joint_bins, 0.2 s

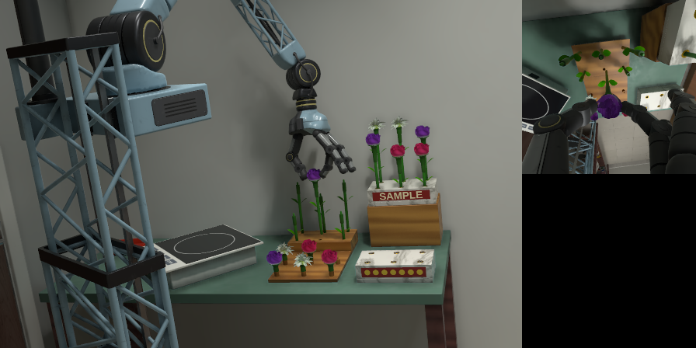R joints -30 57 -30 112 36 32 46, 606 24 244, -16 -15 -98, 37 -92 8, 36, tips 0 -31 176, 30 105 171, 0 28 178, -30 103 172. Torso joints 846. Camera -715 -1321 666, 63 75 -21, 74 -66 -13

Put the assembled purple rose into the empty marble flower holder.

135 121 123 130 122 132 121 36 128 128 128 128 126 129 128 128 128 128 128 128 128
